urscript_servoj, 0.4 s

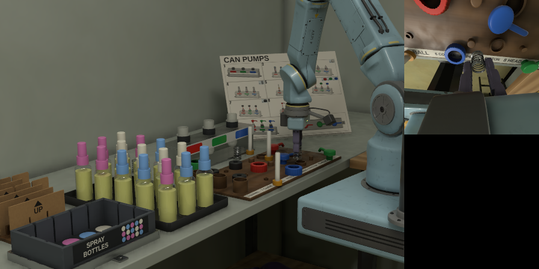R joints 19 35 -2 127 -1 21 -55, 437 -144 852, 0 0 -100, 41 -91 0, 22. Torso joints 517. Base. Camera -595 1309 1298, 67 -71 -22, -73 -69 -2
servoj([0.3308, 0.6109, -0.0410, 2.2086, -0.0162, 0.3698, -0.9583])
rq_move(175)
set_torso([0.517])
set_base([0.000, 0.000, 0.0000])

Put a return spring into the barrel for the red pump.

servoj([0.1120, 0.5935, -0.1093, 2.0147, -0.0396, 0.6223, -0.8939])
rq_move(192)
set_base([0.000, 0.000, -0.0001])
